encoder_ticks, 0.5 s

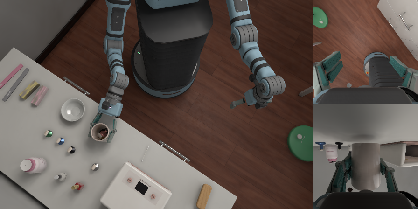R joints 19 18 103 -22 -56 -143, 569 -408 63, 84 -49 -25, 51 86 2, 64. L joints 69 0 46 0 -115 0, 552 212 37, 0 0 -100, 0 -100 0, 120. Torso joints 205. Camera 730 -217 1007, -25 5 -97, 20 98 0
2265,2253,3216,1798,1408,421,64,2830,2048,2572,2049,742,2050,120,205

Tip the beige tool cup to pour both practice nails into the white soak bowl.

2390,2166,3172,1611,1197,590,48,2828,2048,2576,2049,740,2049,120,205
